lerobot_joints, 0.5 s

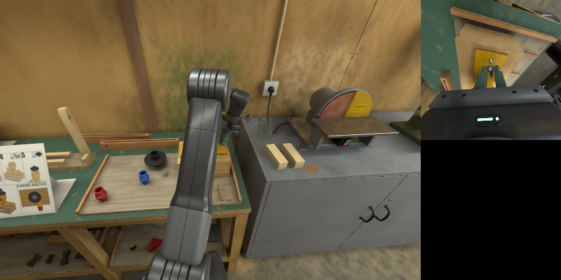R joints 29 53 53 16 86 -128, 585 -288 174, -4 34 -94, -99 -12 0, 16. Torso joints 494. Base. Camera -85 -27 729, 76 -23 -61, -29 -96 0
{"j1.pos": 28.7, "j2.pos": 53.3, "j3.pos": 53.0, "j4.pos": 16.2, "j5.pos": 85.7, "j6.pos": -128.3, "grip.pos": 14, "t1.pos": 493.6, "forward.pos": 0.0, "left.pos": 0.0, "turn_left.pos": 0.0}

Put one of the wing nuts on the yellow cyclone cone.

{"j1.pos": 28.8, "j2.pos": 53.6, "j3.pos": 53.0, "j4.pos": 16.2, "j5.pos": 85.4, "j6.pos": -128.5, "grip.pos": 0, "t1.pos": 493.6, "forward.pos": 0.0, "left.pos": 0.0, "turn_left.pos": 0.0}
